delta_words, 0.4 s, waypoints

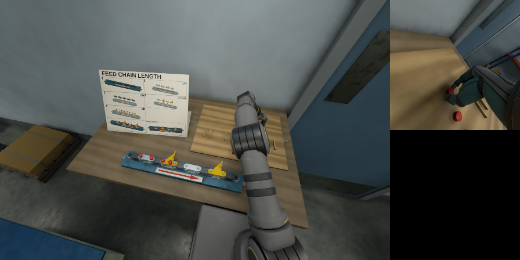R 323 623 545, 0 100 0, 100 0 3, 7, tips 13 26 105, 13 54 105, 6 36 62. Base. Head 13 50. Camera 1503, 0 77 64, 100 0 0

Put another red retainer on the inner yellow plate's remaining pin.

R right 0 close 7t500506498i501494498m500500499
